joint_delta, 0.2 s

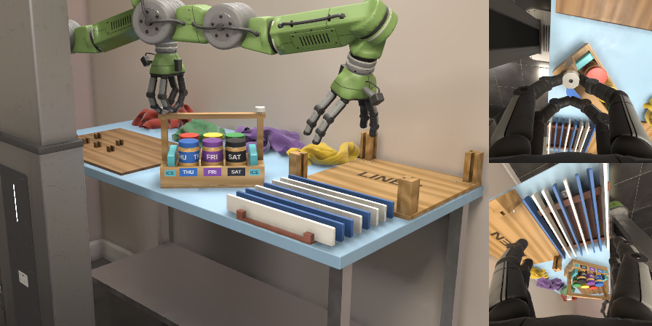R joints 70 15 60 24 128 154 -113, 291 -607 223, 11 33 -94, -95 31 0, 126, tips 18 -74 147, 18 74 147, -18 74 147, -18 -74 147. L joints -59 -46 85 71 125 141 11, 242 -73 207, 0 0 -100, 99 11 0, 18, tips 19 17 146, 18 -17 145, -18 -5 141, -18 5 141. Torso joints 847. Base. Camera -818 -1402 532, 69 67 -27, 70 -71 0

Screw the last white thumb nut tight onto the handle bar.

R500499501500500500500500i500500500m500500500r500500500 L494482520490511486396485t500468482i500543472m500530478r500469478 B500500500
